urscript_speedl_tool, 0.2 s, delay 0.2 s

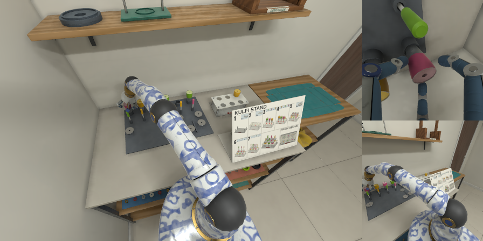R -349 663 686, -42 86 29, -79 -50 34, 60, tips 0 -37 146, 33 20 146, -33 19 147. Base. Head -14 50. Camera 763, 0 77 64, 100 0 0

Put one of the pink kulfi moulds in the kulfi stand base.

speedl(in_tool([0.000, 0.000, 0.000, 0.00, 0.00, 0.00]), a=5)
rq_move(172)
set_thumb([0.000, 0.015, 0.000])
set_index([-0.011, -0.001, 0.000])
set_middle([0.011, -0.005, 0.000])
set_base([0.000, 0.000, 0.00])
set_head([0.00, 0.00])
